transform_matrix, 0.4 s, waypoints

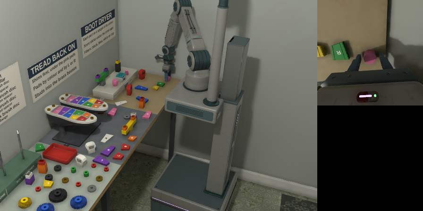R 381 -325 24, 0 -6 -100, 7 -100 6, 55. Base. Camera -484 1774 1174, 35 -78 -52, -91 -42 3
matrix: 0.997 0.073 0.004 0.381 0.073 -0.995 -0.064 -0.325 0.000 0.065 -0.998 0.024; gripper: 0.055
base: 0.000 0.000 0.000

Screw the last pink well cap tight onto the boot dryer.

matrix: 0.997 0.072 0.004 0.381 0.072 -0.995 -0.065 -0.325 0.000 0.065 -0.998 0.025; gripper: 0.030
